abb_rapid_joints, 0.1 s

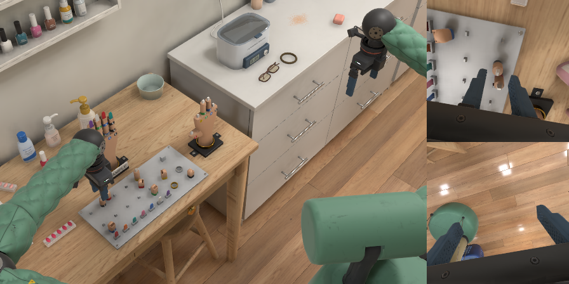R joints -66 82 95 120 102 -116 25, 464 -631 268, 0 0 -100, 0 -100 0, 110. L joints 110 34 -117 98 105 -73 150, 805 120 65, 0 0 -100, 100 3 0, 34. Torso joints 484. Base. Camera -106 528 1313, 49 -47 -74, -68 -73 1
T_ROB_R: MoveAbsJ [-65.9,82.4,94.8,120.0,102.2,-115.9,25.1], vmax, fine, tool0;
T_ROB_R: g_MoveTo 110.0;
T_ROB_L: MoveAbsJ [110.4,33.7,-116.6,98.3,105.0,-72.9,149.9], vmax, fine, tool0;
T_ROB_L: g_MoveTo 33.5;
Set_torso [483.6];
Set_base [0.0,0.0,0.0];

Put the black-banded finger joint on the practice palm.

T_ROB_L: MoveAbsJ [110.2,33.6,-116.7,98.3,104.9,-72.8,150.3], vmax, fine, tool0;
